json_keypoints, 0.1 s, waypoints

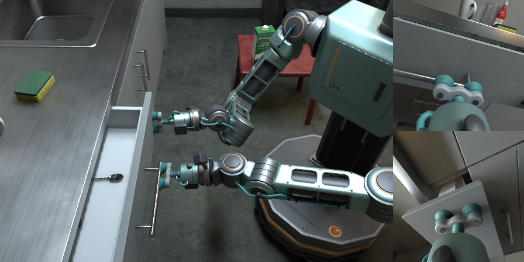R 598 -360 20, 80 -60 1, 10 13 -99, 0. L 713 -193 37, 70 -70 -15, -71 -71 0, 40. Camera 991 251 766, -46 -50 -74, -73 69 -1
{"right": {"points": [502.4, -287.5, 19.4, 597.1, -361.1, 30.1, 599.2, -358.6, 10.3]}, "left": {"points": [629.4, -109.1, 55.0, 692.3, -214.1, 37.3, 734.7, -171.6, 37.5]}}

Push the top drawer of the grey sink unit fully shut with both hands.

{"right": {"points": [517.8, -302.3, 14.8, 612.0, -376.2, 27.2, 614.3, -373.9, 7.4]}, "left": {"points": [650.2, -127.0, 55.2, 712.3, -232.2, 36.0, 754.9, -189.9, 35.8]}}
